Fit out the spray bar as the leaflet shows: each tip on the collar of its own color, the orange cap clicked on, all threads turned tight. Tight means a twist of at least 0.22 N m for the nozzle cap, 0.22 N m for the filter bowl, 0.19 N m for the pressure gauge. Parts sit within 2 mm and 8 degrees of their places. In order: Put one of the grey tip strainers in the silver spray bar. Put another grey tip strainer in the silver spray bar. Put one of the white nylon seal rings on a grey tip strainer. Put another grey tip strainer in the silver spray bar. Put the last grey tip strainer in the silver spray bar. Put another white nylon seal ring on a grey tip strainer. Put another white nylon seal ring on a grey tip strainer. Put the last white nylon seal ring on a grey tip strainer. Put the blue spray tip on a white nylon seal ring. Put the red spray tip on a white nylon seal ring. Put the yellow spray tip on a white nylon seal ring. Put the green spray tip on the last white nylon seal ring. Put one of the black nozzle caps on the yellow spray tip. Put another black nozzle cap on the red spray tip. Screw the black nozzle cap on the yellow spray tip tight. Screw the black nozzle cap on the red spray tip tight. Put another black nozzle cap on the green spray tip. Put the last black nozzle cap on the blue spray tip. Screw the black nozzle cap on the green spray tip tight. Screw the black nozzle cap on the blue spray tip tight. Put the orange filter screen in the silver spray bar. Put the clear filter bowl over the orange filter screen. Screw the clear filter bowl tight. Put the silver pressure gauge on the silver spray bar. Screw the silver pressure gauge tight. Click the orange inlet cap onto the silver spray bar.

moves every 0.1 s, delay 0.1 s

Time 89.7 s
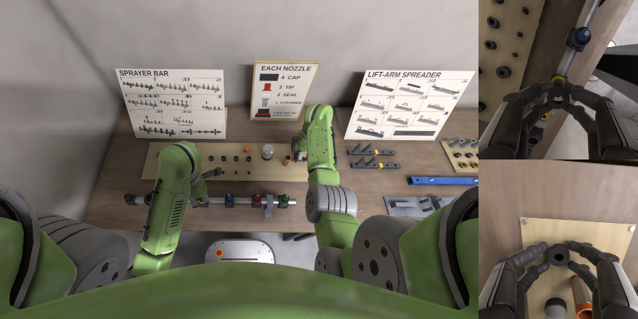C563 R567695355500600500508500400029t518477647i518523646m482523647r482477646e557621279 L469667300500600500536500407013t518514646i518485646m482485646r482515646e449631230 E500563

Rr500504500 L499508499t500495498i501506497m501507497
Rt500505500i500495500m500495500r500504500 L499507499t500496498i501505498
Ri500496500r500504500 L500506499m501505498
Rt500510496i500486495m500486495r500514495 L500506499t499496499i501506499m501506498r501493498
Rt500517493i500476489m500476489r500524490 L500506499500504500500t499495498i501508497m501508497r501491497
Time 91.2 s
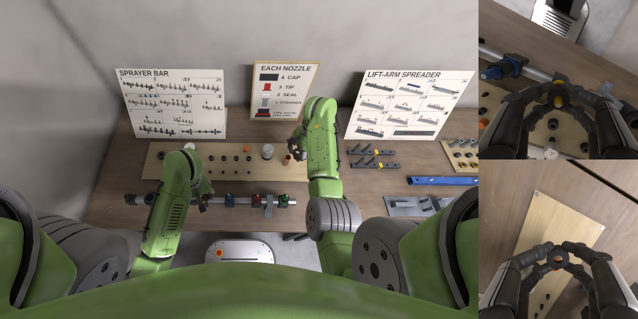C563 R558674345500600501556501417010t519487645i518513645m482514646r482485646e553614266 L469673301500600500402500482010t519513645i518487645m482487645r482515645e448626228 E500563

R474479470499461500500t500504499i500494498m500493498r500508497e495500474 L500502499500560501500i501507498m501507498r501492498
R473481469499460500500i500493498m500492498r500509497e496507475 L500502499500560500500t499494498i501509497m501509497r501490497
R473484468499460500500t499505499e498505475 L500502499500560500500i501510496m501509497r501489496e500496499
R474486468499460500500t499504499r500508497e499501475 L499502499500559501500i501510496m501509497r501489496e500501500
R473487468499460500500t499502499i500496498m500494498r500506498e501502477 L500502499500560501500t499495498i501509497m501508497r501491497
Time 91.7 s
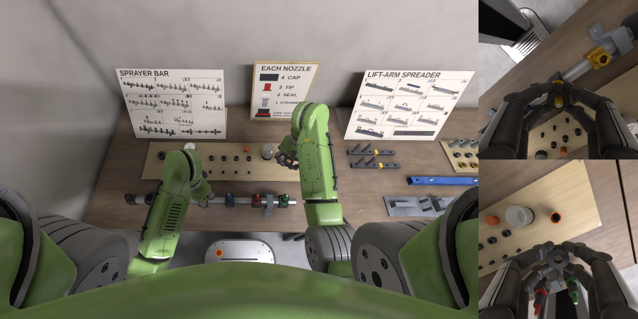C563 R545664329500600501597500474010t519487646i518513646m482514646r482486646e552615251 L469673301500600501439499579010t519513645i518487645m482487645r482514645e448624228 E500563

R472489467498461500500t499501500i500498499m500496499r500504499e503501478 L500502500499560501500i501507497m501507497r501492497e500500501
R472491466498463500500t499500500i500499500m500498499r500502500e505500478 L500502500499560500500t499496499i501507498m501506498r501492498
R472494467499465501500t499500500i501500500m501499499r501501499e507499479 L500502499500559500500i501507498m501506498r501493498e500502500
R473496467499467501500t500499500i501501500r501501499e509500481 L500502499500560500500i501508497m501507498r501492497e500506499
R473500467499471500500m501499500 L500502499500560500500i501507498m501507498r501492498
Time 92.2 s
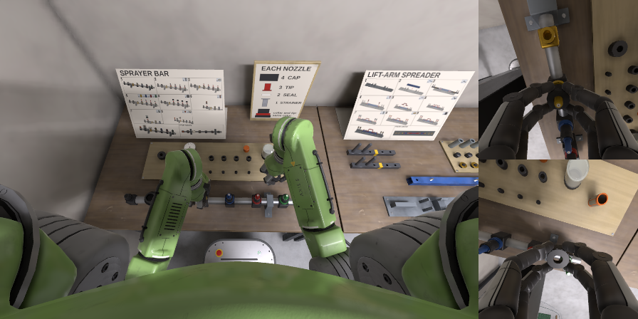C563 R532659313500600501594499535012t518486646i518514646m482514646r482485646e554616241 L469673301500600500531500595010t519513645i518486645m482487645r482514645e448623228 E500563

R476504471499477500500 L500502499499560501500t499497499i501506498m501505498r501494498
R482509477499483500500t500502499i501497499m501496499r501505499 L500502499499559501500t499498499i501504499m501504499r501496499
R488512486499488501500t499504498i501494498m501494497r501507498 L500502499500560500500t500499500i500502500m500501500r500498500
R493512492499492501500m501493497 L500502499500556500500t500501500i500499500m500499500r500501500
R497508497m501494498 L500502499500535500500m500499500
